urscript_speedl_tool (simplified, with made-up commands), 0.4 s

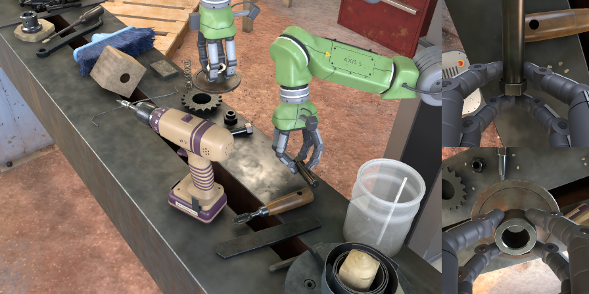R -10 527 849, 0 100 0, 31 0 -95, 20, tips 19 -18 146, 18 18 146, -18 19 146, -18 -17 146. L 166 698 736, 9 95 -31, -96 0 -26, 12, tips 18 12 146, 18 -17 145, -18 -5 145, -18 5 145. Camera 1627, 0 66 75, 100 0 0

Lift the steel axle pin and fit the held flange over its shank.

right: speedl(in_tool([0.000, -0.001, 0.000, 0.00, 0.00, 0.00]), a=5)
right: rq_move(247)
right: set_thumb([0.000, 0.000, 0.000])
right: set_index([0.000, 0.000, 0.000])
right: set_middle([0.000, 0.000, 0.000])
right: set_ring([0.000, 0.000, 0.000])
left: speedl(in_tool([-0.008, 0.026, -0.034, -0.19, 0.49, 0.42]), a=5)
left: rq_move(255)
left: set_thumb([0.000, 0.000, 0.000])
left: set_index([0.000, 0.000, 0.000])
left: set_middle([0.000, 0.000, 0.000])
left: set_ring([0.000, 0.000, 0.000])
